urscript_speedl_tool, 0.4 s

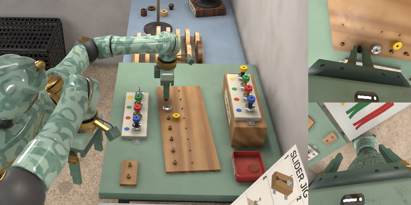R -157 784 780, 0 100 0, -32 0 -95, 110. L 50 972 1323, 0 100 0, 0 0 -100, 16. Base. Camera 1014, 0 61 79, 100 -1 0

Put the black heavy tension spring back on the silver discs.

speedl(in_tool([0.000, 0.000, 0.000, 0.00, 0.00, 0.00]), a=5) # right
rq_move(0) # right
speedl(in_tool([-0.001, 0.001, -0.016, 0.00, 0.00, 0.00]), a=5) # left
rq_move(238) # left
set_base([0.000, 0.000, 0.000])
